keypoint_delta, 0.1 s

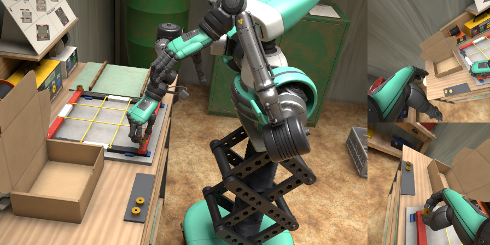R -67 757 1035, -1 100 0, -62 0 -78, 17, tips 15 32 124, 24 64 125, 6 63 125, -10 42 56, -22 41 51. L 27 433 846, 0 100 0, 98 0 18, 96, tips 15 12 123, 21 -106 124, 4 -106 125, -13 -107 122, -28 -104 102. Base. Camera 1701, 5 55 83, 100 -9 0

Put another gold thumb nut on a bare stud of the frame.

R500509503492500489511500513t501511497i499495498m500494498r500500500l501499501 L500500500 B500500500
